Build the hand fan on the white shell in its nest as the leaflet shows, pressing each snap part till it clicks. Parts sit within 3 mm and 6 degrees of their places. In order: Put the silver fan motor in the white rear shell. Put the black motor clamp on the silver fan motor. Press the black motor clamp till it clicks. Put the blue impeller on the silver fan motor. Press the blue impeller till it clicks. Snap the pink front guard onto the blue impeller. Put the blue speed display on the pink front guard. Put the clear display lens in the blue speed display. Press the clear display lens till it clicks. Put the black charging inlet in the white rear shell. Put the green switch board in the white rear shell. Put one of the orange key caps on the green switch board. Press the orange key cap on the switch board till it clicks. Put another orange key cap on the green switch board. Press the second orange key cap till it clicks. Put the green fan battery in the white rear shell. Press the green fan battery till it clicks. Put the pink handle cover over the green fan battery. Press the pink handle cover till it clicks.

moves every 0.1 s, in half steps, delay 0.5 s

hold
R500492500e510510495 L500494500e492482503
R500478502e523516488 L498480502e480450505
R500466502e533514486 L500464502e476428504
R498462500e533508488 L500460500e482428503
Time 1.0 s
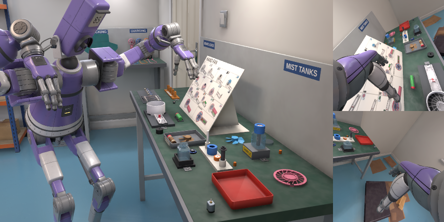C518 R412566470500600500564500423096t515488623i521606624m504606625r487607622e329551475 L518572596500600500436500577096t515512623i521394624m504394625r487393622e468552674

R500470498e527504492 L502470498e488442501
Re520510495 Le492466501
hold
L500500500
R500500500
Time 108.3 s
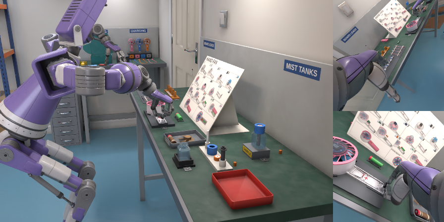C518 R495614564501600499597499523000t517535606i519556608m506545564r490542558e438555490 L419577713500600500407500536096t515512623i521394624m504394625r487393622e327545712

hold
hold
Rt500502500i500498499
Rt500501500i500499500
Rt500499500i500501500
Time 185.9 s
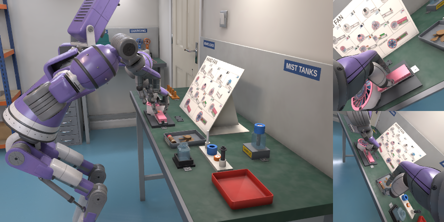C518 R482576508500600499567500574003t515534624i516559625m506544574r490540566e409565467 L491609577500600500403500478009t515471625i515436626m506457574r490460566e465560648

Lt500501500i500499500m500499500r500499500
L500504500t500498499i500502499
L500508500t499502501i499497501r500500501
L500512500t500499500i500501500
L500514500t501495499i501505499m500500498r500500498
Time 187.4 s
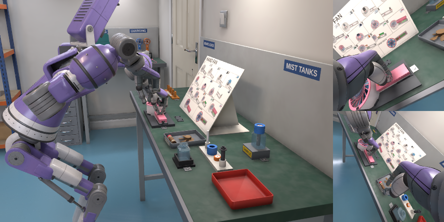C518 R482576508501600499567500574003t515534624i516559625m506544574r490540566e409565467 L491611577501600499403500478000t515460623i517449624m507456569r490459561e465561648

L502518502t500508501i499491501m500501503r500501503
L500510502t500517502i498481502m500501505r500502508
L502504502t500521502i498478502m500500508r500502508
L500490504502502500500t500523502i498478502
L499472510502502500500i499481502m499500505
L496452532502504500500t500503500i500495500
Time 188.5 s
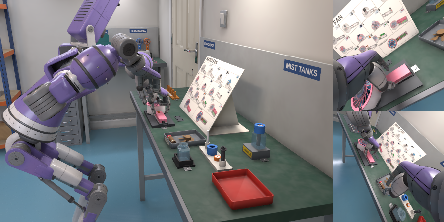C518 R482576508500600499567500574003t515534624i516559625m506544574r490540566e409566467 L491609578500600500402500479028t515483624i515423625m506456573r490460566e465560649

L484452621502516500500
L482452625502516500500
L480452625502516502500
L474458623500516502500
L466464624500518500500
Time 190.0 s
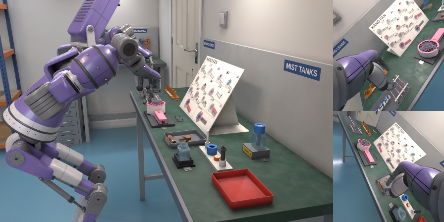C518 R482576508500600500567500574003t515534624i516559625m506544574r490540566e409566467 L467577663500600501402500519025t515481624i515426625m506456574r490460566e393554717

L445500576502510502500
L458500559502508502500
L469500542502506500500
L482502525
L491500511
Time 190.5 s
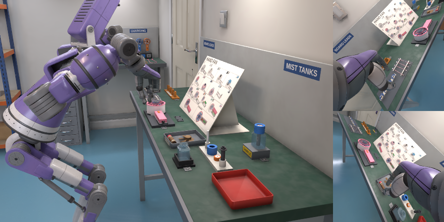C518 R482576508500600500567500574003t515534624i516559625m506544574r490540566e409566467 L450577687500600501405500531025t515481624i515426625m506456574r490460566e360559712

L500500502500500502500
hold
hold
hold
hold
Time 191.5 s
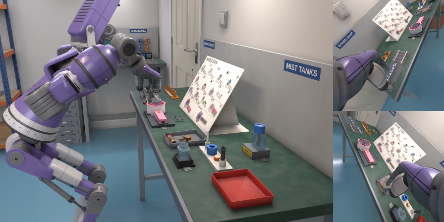C518 R482576508500600499567500574003t515534624i516559625m506544574r490540566e409566467 L437577704500600501408500538025t515481624i515426625m506456574r490460566e351561708

hold
hold
hold
hold
hold
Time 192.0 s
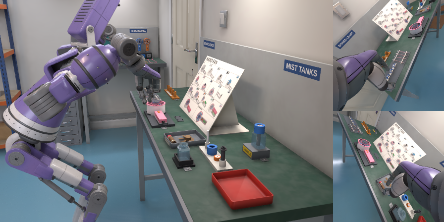C518 R482576508500600499567500574003t515534624i516559625m506544574r490540566e409566467 L437577704500600501408500538025t515481624i515426625m506456574r490460566e351561708

done
